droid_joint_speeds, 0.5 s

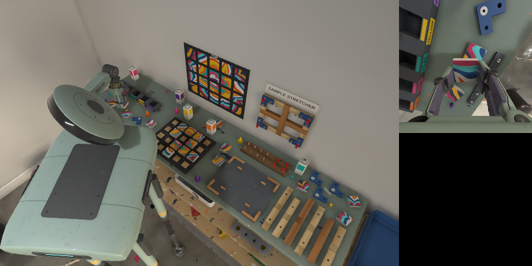R joints -66 105 85 86 76 96 82, 747 204 83, 0 0 -100, -97 22 0, 49. Torso joints 607. Base. Camera -377 -422 1162, 63 8 -77, 7 -100 -4

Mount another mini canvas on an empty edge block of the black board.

[-0.09, 0.08, -0.01, 0.32, -0.10, -0.08, -0.95, 0.65, 0.000, 0.000, 0.000, 0.000]
